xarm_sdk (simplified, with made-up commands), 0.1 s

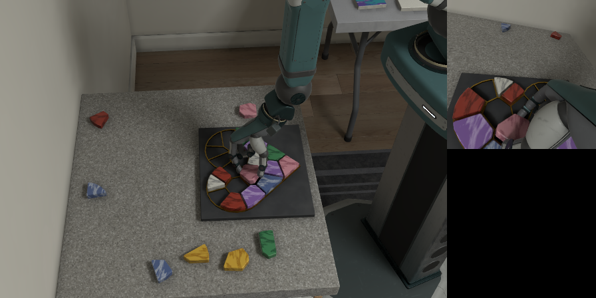R 466 -52 36, 8 43 -90, 62 -73 -29, 25, tips 16 18 124, 15 72 125, 7 44 63. Base. Camera 831 651 1063, -25 -59 -77, -92 39 0
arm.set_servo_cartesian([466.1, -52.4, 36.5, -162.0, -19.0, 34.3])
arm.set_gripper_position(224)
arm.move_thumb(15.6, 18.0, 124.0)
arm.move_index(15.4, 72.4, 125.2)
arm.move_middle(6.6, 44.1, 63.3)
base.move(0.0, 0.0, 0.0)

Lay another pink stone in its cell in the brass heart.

arm.set_servo_cartesian([466.1, -52.3, 37.5, -162.0, -19.0, 34.3])
arm.set_gripper_position(100)
arm.move_thumb(15.7, 21.0, 124.0)
arm.move_index(15.4, 70.4, 125.2)
arm.move_middle(6.6, 45.1, 63.3)
base.move(0.2, 0.0, 0.0)
